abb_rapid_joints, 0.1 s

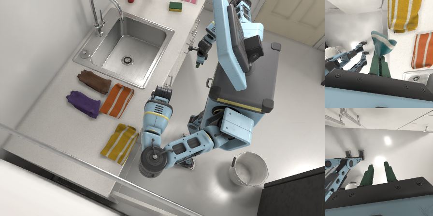R joints 73 83 -128 123 42 -44 51, 175 -414 780, 3 0 -100, 18 -98 0, 30. L joints 112 49 -104 136 91 -85 153, 301 198 1069, 7 6 -100, 92 -38 4, 5. Torso joints 522. Base. Camera 199 672 2173, 7 -43 -90, -95 -31 7
T_ROB_R: MoveAbsJ [73.4,83.2,-127.8,122.6,42.2,-43.9,51.2], vmax, fine, tool0;
T_ROB_R: g_MoveTo 30.4;
T_ROB_L: MoveAbsJ [111.5,49.4,-103.6,136.3,91.4,-84.9,153.5], vmax, fine, tool0;
T_ROB_L: g_MoveTo 5.1;
Set_torso [521.7];
Set_base [0.0,0.0,0.0];

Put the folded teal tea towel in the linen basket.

T_ROB_R: MoveAbsJ [73.3,83.2,-127.8,122.5,42.3,-43.9,51.2], vmax, fine, tool0;
T_ROB_L: MoveAbsJ [110.9,53.5,-105.7,139.4,88.8,-84.6,160.8], vmax, fine, tool0;
T_ROB_L: g_MoveTo 0.0;
